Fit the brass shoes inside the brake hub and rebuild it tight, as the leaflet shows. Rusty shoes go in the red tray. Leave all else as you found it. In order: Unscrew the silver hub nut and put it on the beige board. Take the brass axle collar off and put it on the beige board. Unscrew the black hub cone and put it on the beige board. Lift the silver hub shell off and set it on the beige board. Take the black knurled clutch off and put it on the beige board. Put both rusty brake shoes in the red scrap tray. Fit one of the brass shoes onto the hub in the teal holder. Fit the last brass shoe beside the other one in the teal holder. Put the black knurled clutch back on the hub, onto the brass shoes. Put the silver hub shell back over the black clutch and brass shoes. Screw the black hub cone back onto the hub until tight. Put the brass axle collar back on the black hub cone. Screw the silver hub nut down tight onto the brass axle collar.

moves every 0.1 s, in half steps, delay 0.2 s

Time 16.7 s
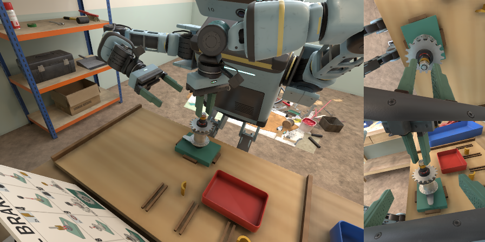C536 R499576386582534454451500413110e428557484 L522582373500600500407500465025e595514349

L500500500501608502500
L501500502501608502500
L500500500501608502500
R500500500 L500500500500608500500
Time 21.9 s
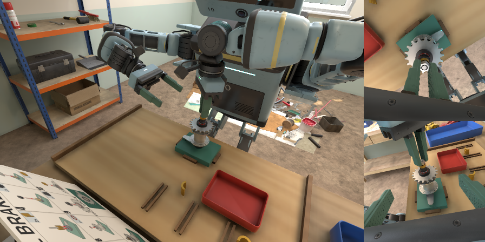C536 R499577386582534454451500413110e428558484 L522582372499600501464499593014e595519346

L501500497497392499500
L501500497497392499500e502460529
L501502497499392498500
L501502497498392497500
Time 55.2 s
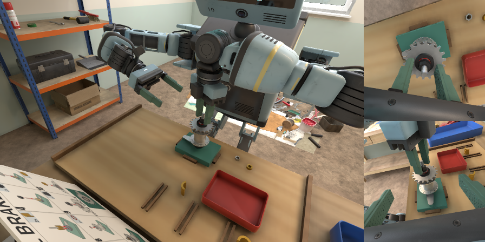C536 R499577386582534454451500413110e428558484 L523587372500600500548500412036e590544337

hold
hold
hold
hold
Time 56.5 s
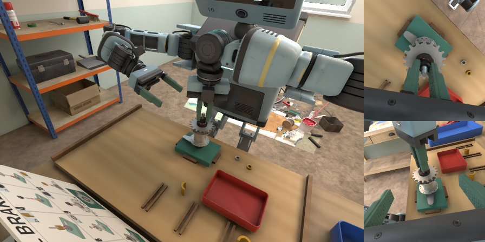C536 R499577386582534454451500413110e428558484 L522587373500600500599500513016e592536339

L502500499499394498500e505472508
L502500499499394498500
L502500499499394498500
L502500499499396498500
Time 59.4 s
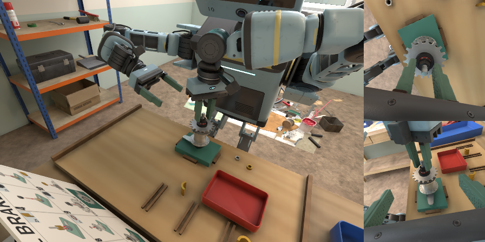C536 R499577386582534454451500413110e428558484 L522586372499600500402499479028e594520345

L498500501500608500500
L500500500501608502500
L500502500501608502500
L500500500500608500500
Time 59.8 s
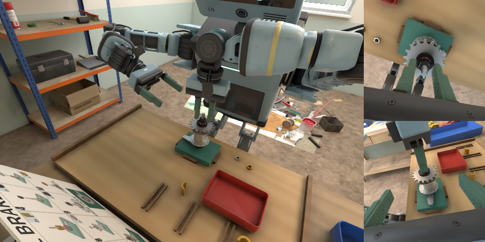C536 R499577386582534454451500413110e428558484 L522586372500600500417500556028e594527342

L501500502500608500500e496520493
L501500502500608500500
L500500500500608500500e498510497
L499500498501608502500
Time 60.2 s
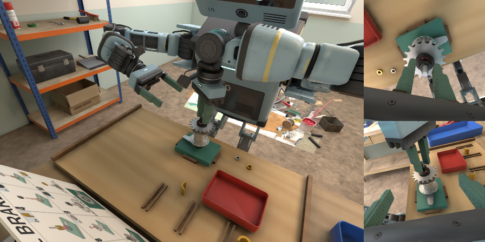C536 R498577386582534454451500413110e428558484 L523586372500600500483500599028e593533340

L500500500501608502500
L501502502500608500500e494522494
L498500501500608500500
L498500501500608500500
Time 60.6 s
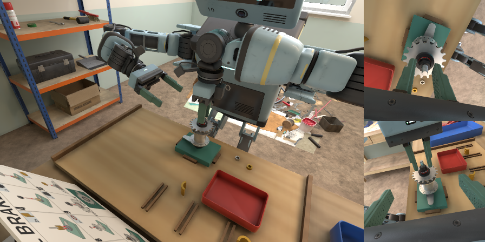C536 R499577386582534454451500413110e428558484 L523586372499600500559500581028e592537338

L500500500500608500500e495520496
L500500500500608500500
L500500500500608500500
L500500500501608502500e498516497
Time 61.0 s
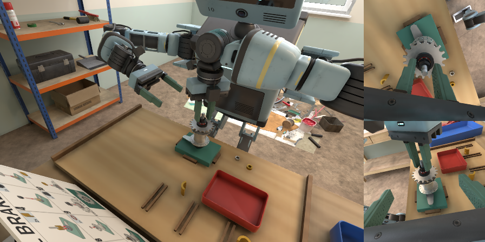C536 R499577386582534454451500413110e428558484 L522586372500600500599501513028e591541338

L500502500500608500500
L500500500500608500500
L498500501500608500500
L500500500500608500500e496516498
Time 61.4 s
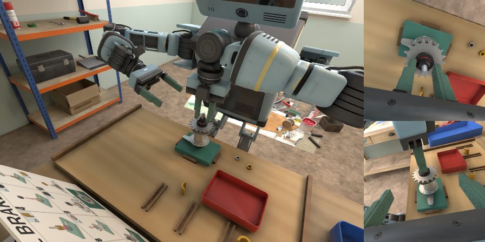C536 R499577386582534454451500413110e428557484 L522586372499600500578500437028e590545337

L500502500500608500500
L500500500500588500500
L500500500500544500500
L500500500500512500500
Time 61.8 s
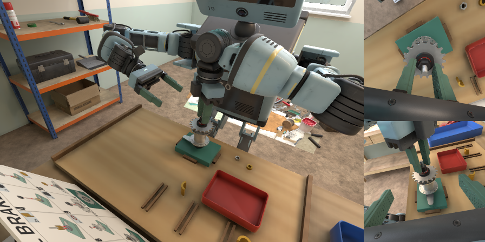C536 R499577386582534454451500413110e428557484 L522586372499600500511500401028e589549337

hold
hold
L500500500500500500472
hold
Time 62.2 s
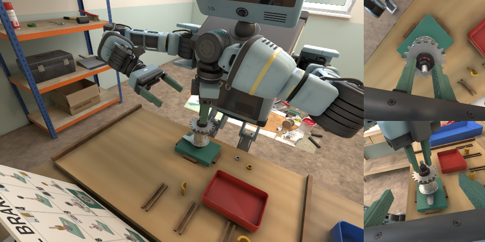C536 R499577386582534454451500413110e428557484 L522586372499600500499500400028e589549337

hold
hold
Re500500500 L500500500500478500500e506482501
L500500500500436500500e512456504
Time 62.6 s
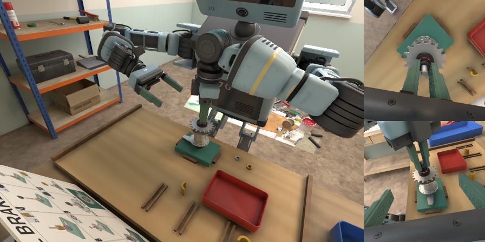C536 R499577386582534454451500413110e428557484 L522586372499600500499500400016e589549337

L500500500500404500500
L500500500499394498500
L500500500499392498500e505476504
L500500500500392500500
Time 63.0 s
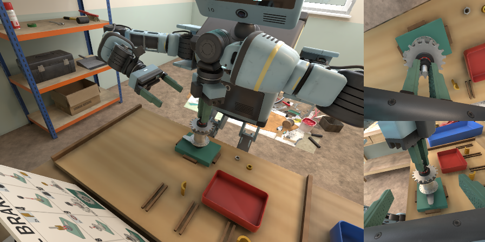C536 R499577386582534454451500413110e428558484 L522586372500600500556500417016e591542337

L500500500500392500500
L500498500500392500500e508476505
L500498500499392498500
L500498500499392498500
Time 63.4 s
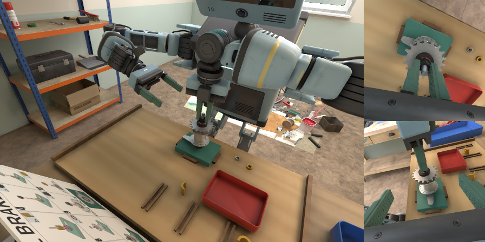C536 R499577386582534454451500413110e428558484 L522586372499600500599501483016e592537338

L500498500499392498500
L500498500500392500500
L500498500500392500500
L500498500499392498500
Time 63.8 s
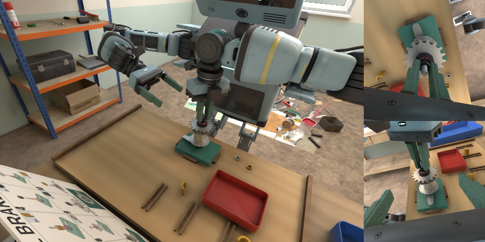C536 R499577386582534454451500413110e428558484 L522586372500600500580500560016e593533340

L500498500499392498500
L502498499499392498500
L502498499499392498500
L502498499499392498500e504468514
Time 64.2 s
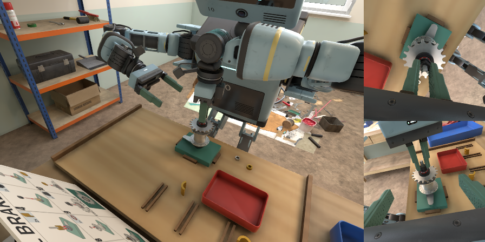C536 R499577386582534454451500413110e428558484 L522586372500600500513500599016e593529341

L502498499499392498500
L502498499499390498500
L502498499499390498500
L502498499499392498500e501466521
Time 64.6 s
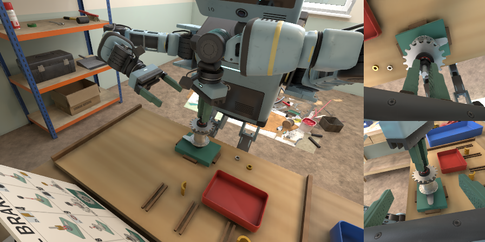C536 R498577386582534454451500413110e428558484 L522586372499600500437499578016e594523344

L502498499499392498500
L501498497498392497500
L501498497500392496500e496462528
L501498497499392498500
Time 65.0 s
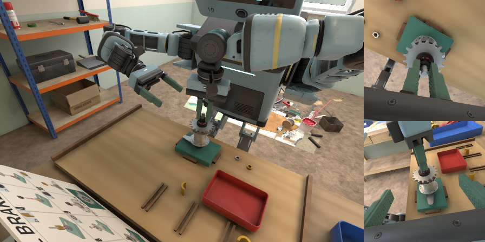C536 R499577386582534454451500413110e428558484 L522586372499600500400499508016e594516348

L501498497499412498500
L501498497499454498500
hold
hold
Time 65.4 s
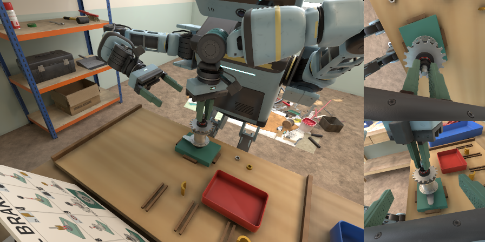C536 R499577386582534454451500413110e428558484 L522586372500600501413500450016e594510353

L501498497499500498512
hold
hold
hold
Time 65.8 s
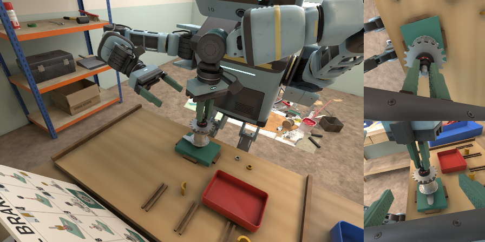C536 R499577386582534454451500413110e428558484 L522586372500600500414500449028e594510353

L501502502500506500500
L501502502500542500500e502544466
L501500502501584502500e501572448
L501500497501604502500
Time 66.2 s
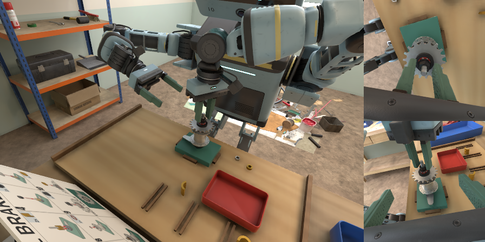C536 R499577386582534454451500413110e428558484 L523586373500600500408500461028e594513350

L499500498500608500500
L500500500500608500500
L500500500501608502500
L500502500501608502500e497526488
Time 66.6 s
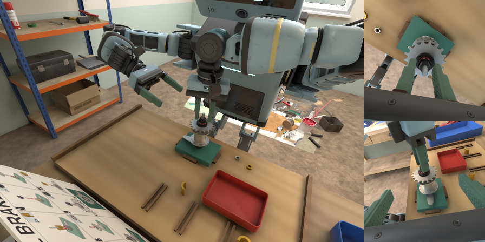C536 R499577386582534454451500413110e428558484 L523586372500600500407500538028e594524343

L500502500501608502500
L499500503500608500500
L500500500500606500500
L500500500501606502500e496520493
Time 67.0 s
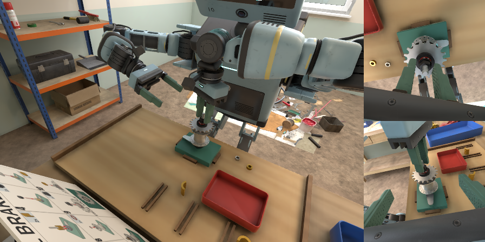C536 R499577386582534454451500413110e428558484 L523586372500600500463500593028e593530341

L500500500503608501500e498510497
L500500500500608500500
L500500500500608500500
L500500500503608501500e497518495
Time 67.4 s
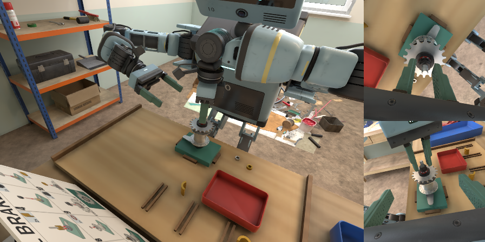C536 R499577386582534454451500413110e428558484 L523586372500600500541500591028e592534339

L500500500503608501500
L500500500501608502500
L498500501500608500500
L498500501500608500500
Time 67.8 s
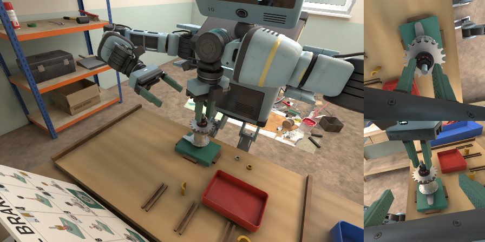C536 R499577386582534454451500413110e428558484 L523586372500600500594500534028e591539338

L500502500501608502500e498516497
L501500502501608502500
L500500500500608500500
L500500500500608500500
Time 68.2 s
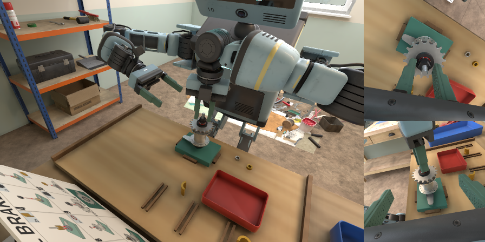C536 R499577386582534454451500413110e428558484 L523586372500600500590500455028e590543337

L500500500502608499500e496516498
L500500500502608499500e501490502
L500500500501604502500e506484501
L500500500501568502500
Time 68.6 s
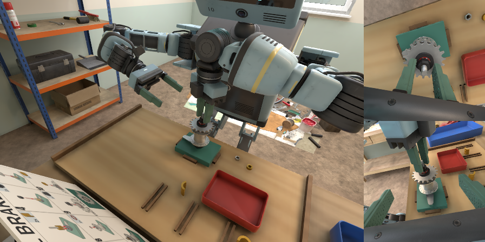C536 R499576386582534454451500413110e428557484 L522586372501600500530500405028e589545337

L500500500500526500500
hold
hold
L500500500500500500472
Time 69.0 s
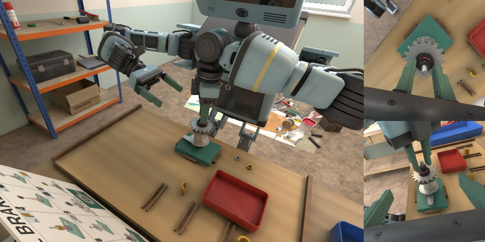C536 R499577386582534454451500413110e428557484 L522586372500600500499500400028e590545337

hold
hold
hold
L500500500500494500500
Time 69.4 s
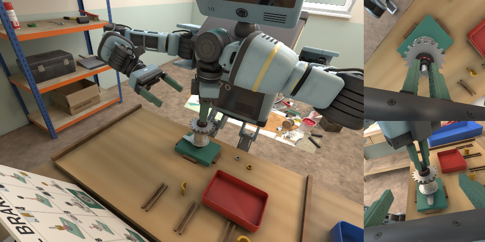C536 R499577386582534454451500413110e428557484 L522586372500600500499500400016e590545337

L500500500500458500500
L500500500500418500500
L500500500499398498500
L500500500499392498500e505478504
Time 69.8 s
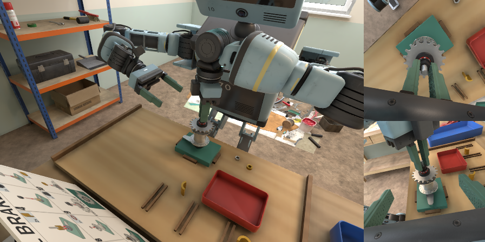C536 R499577386582534454451500413110e428557484 L522586372500600500530500405016e590544337

L500500500499392498500
L500500500497392499500
L500500500497392499500e508474505
L500500500499392498500
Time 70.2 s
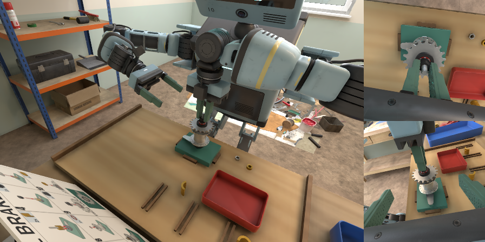C536 R499577386582534454451500413110e428558484 L522586372500600500589500455016e591539338

L502502499499392498500
L502502499499392498500
L502502499499392498500e505472508
L502502499499392498500
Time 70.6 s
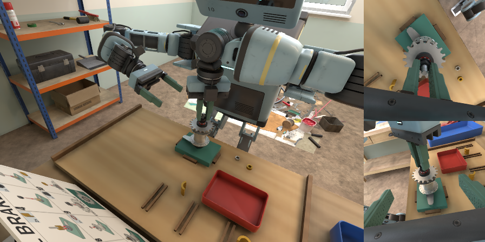C536 R498577386582534454451500413110e428558484 L522586372500600500594500533016e592535339

L502502499499392498500
L502502499499392498500
L502502499498392497500e501470513
L502502499498392497500
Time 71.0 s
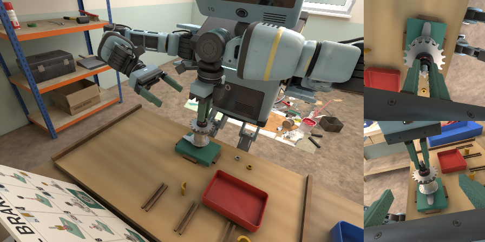C536 R498577386582534454451500413110e428558484 L522586372499600501542500591016e594529341

L502502499499392498500
L502502499499392498500e503468517
L502502499499392498500
L502502499499390498500
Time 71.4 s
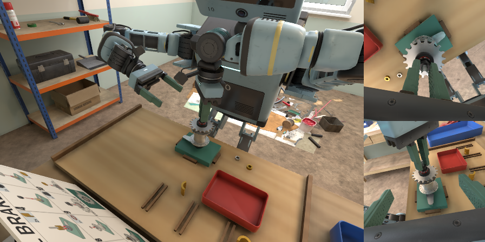C536 R499577386582534454451500413110e428558484 L522586372499600500463499593016e594522344

L502502499499390498500
L502502499498392497500e499464524
L502502499500392496500
L502502499499392498500
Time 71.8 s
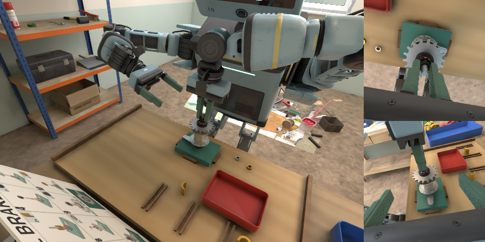C536 R499577386582534454451500413110e428558484 L522586372499600500407499537016e595516348

L502502499499392498500
L502502499499398498500e497464533
L502502499499432498500
hold
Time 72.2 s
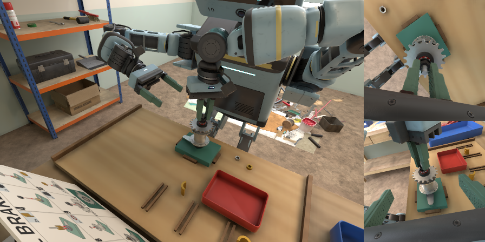C536 R499577386582534454451500413110e428558484 L522586372499600500408499460016e595508354

hold
L503502498499500498500
hold
L502502499499502498512
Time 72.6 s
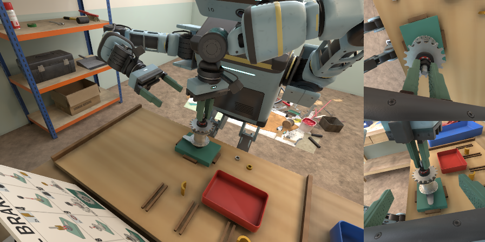C536 R498577386582534454451500413110e428558484 L522586372499600500414499450016e594507355

hold
hold
L500500500500500500500
L500500500500504500500
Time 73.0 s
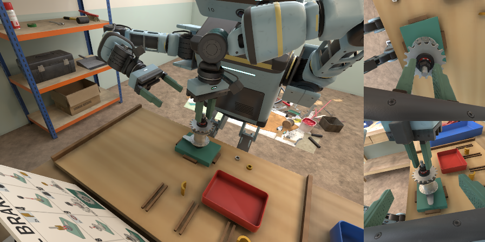C536 R499577386582534454451500413110e428558484 L523586372500600500413500450028e594507355

L500500500502542499500e500542462
L500500500502584499500e500586432
L501500497501602502500e499582442
L499500498501606502500
L499500503501608502500
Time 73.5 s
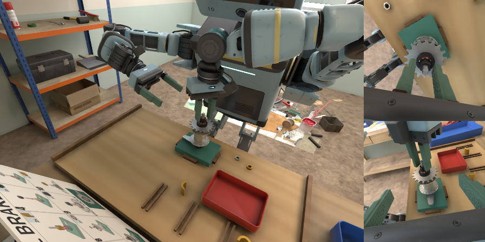C536 R499577386582534454451500413110e428558484 L523586372500600500401500488028e594520345

L499500503500608500500
L500500500500608500500
L499500498501608502500e496524490
L500502500501608502500
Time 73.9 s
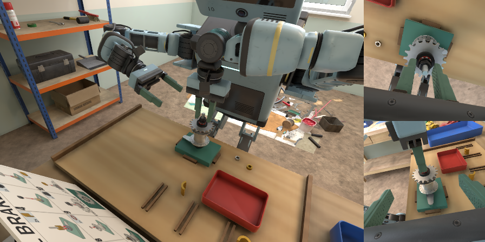C536 R499577386582534454451500413110e428557484 L523586372500600500423500563028e593527342

L501500502501608502500
L500500500501608502500
L500500500500608500500e498510497
L500500500500608500500
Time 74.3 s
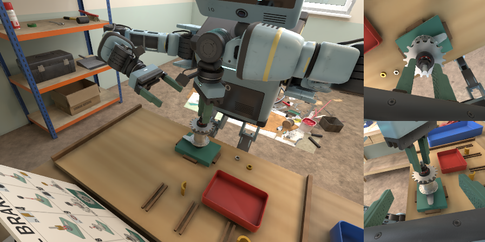C536 R499577386582534454451500413110e428558484 L523586372500600500492500600028e593533339

L498500501500608500500e497516495
L500502500503608501500
L500500500501608502500
L500500500500608500500e495518496
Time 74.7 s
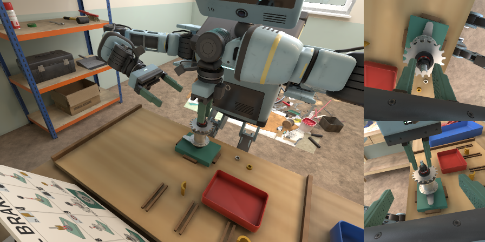C536 R499577386582534454451500413110e428558484 L523586372500600500566500575028e592537339

L500500500500608500500
L498500501500608500500
L500502500500608500500e493520497
L500500500501608502500
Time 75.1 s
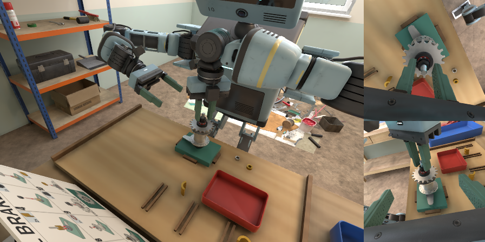C536 R499577386582534454451500413110e428558484 L523586372500600500600500504028e591541338

L500500500502608499500
L500500500502608499500e493514500
L498500501500608500500
L500500500501608502500e496508500
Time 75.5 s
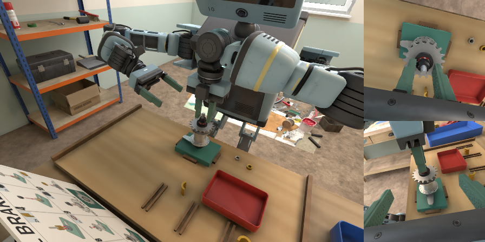C536 R499577386582534454451500413110e428558484 L523586372500600500572500431028e590545337

L501500502501602502500e504494500
L500500500500566500500
L500500500500526500500e503492501
hold
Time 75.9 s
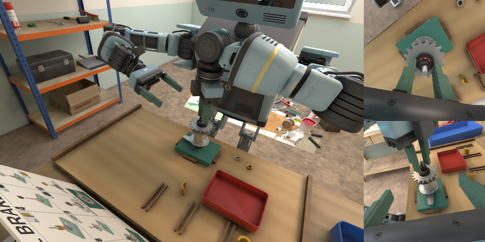C536 R499577386582534454451500413110e428558484 L523586372500600500505500400028e590545337

hold
L500500500500500500472
hold
hold
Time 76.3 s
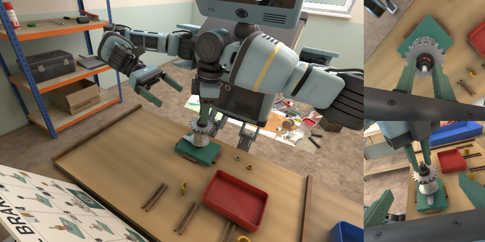C536 R499577386582534454451500413110e428558484 L523586372500600500500500400028e590545337

hold
L500500500500494500500
L500500500500460500500
L500500500499418498500
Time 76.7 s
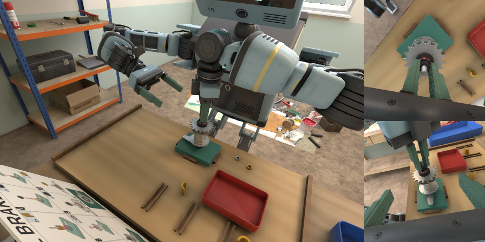C536 R499577386582534454451500413110e428558484 L523586372500600500500500400016e590545337

L500500500499396498500e505476504
L500500500499392498500
L500500500499392498500
L500500500497392499500
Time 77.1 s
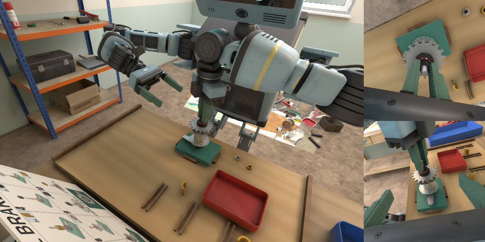C536 R499577386582534454451500413110e428558484 L523586372500600500557500418016e591541338

L500500500497392499500
L502500499499392498500e508476505
L502500499500392500500
L502500499499392498500
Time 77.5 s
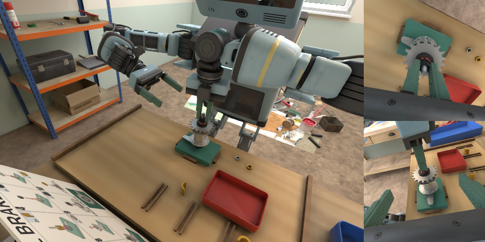C536 R499577386582534454451500413110e428558484 L522586372500600500599500484016e592537339

L502500499499392498500e504472510
L502500499499392498500
L502500499499392498500
L502500499499392498500
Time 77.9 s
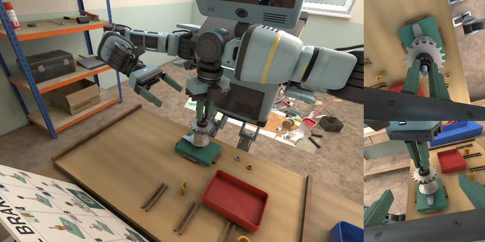C536 R498577386582534454451500413110e428558484 L522586372499600500580500560016e593531340

L502500499499392498500e504468514
L503500498498392497500
L503500498498392497500
L503500498499392498500
